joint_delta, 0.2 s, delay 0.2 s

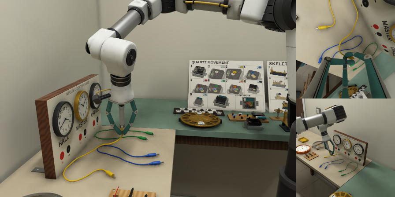R joints 104 29 -126 94 -92 76 -35, 516 -189 100, 6 -33 -94, 14 -93 34, 14, tips 0 28 181, 6 1 199, -6 1 199. Torso joints 454. Camera 405 567 433, 3 -96 -27, -100 -3 0

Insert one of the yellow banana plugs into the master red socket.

R510556499569401442265517t500499499i476497490m526499489
